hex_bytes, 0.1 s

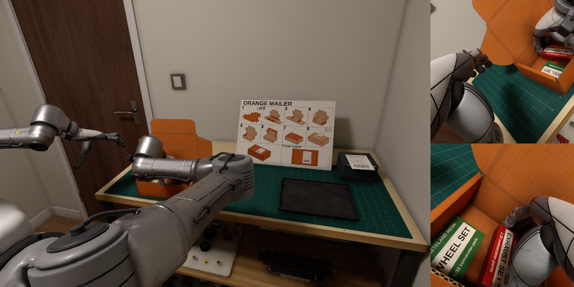R -235 538 849, 0 100 1, 23 -1 97, 88, tips 10 -1 133, 26 103 135, 7 105 135, -11 98 132. L -455 404 819, 3 100 7, -62 7 -78, 104, tips 6 39 115, 25 -142 112, 6 -143 112, -11 -143 109. Base. Camera 1419, -3 41 91, 100 7 0

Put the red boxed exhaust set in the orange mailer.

7F4801819800800800494800800800800800800800800800800800800800800800800800800000800800800800800800800800800800800800800800800
